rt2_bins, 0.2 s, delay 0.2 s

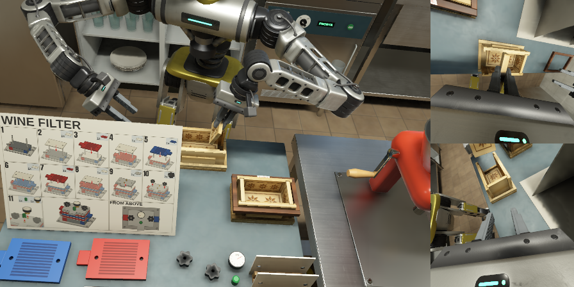R 390 -116 131, -7 75 -66, 100 2 -9, 38. L 360 142 165, 14 -29 -95, 18 -93 31, 9. Base. Camera 1053 222 883, -65 -8 -76, -25 96 12

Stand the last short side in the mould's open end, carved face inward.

0 129 93 118 111 122 139 168 123 131 125 150 122 132 254 128 128 128
